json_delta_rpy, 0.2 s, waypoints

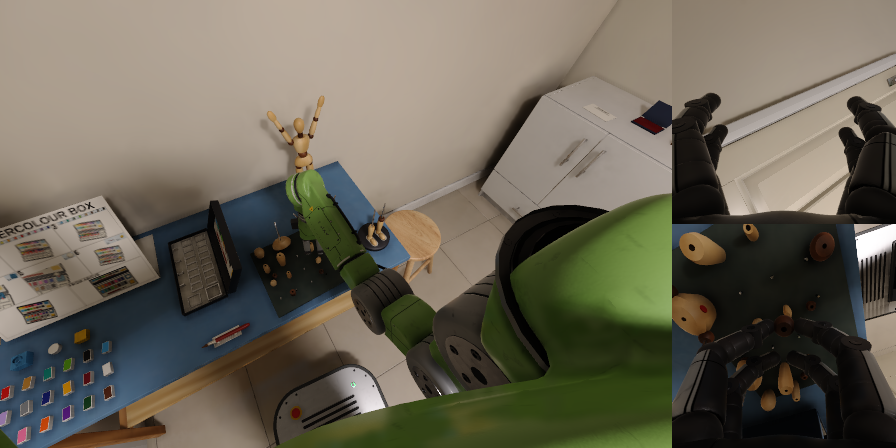R 511 -125 848, -5 1 -100, -96 27 5, 17, tips 18 -16 147, 18 17 147, -18 10 144, -18 -12 144. L 337 525 1739, 28 85 -46, -38 -34 -86, 125, tips 18 70 147, 18 -70 146, -18 -70 147, -18 70 147. Base. Head -23 56. Camera 98 -26 1585, 52 -22 -83, -39 -92 0

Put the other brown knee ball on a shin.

{"right": {"position": {"x": 9.6, "y": -53.0, "z": 44.4}, "rotation": {"roll": -1.4, "pitch": 2.6, "yaw": -11.5}, "grip": 0.02, "thumb": {"thumb_x": 0.0, "thumb_y": 4.5, "thumb_z": -1.4}, "index": {"index_x": 0.0, "index_y": -5.7, "index_z": -1.6}, "middle": {"middle_x": 0.0, "middle_y": 0.0, "middle_z": -0.7}, "ring": {"ring_x": 0.0, "ring_y": 0.9, "ring_z": 0.0}}, "left": {"position": {"x": 1.0, "y": -0.7, "z": 0.0}, "index": {"index_x": 0.0, "index_y": 0.0, "index_z": 0.1}, "middle": {"middle_x": 0.0, "middle_y": 0.1, "middle_z": 0.1}}}
